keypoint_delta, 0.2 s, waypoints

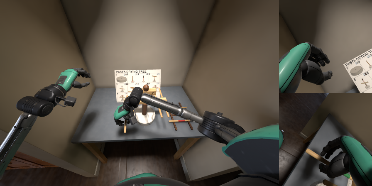R -79 487 286, 18 98 7, -98 19 -4, 18, tips 15 30 124, 24 63 125, 7 64 125, -10 40 66, -22 39 60. L -265 269 400, 20 63 75, -3 77 -63, 20, tips 15 -30 125, 21 -64 125, 4 -64 125, -12 -65 122, -28 -67 109. Base. Head -15 40. Camera 670, 0 67 74, 100 -1 0

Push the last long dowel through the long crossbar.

R500500500492501500508498501t500504500i500496500m500495500r500500500l500500499 L500500500500503497500496503t500501500i500499500m500500500l500500500 B500500500
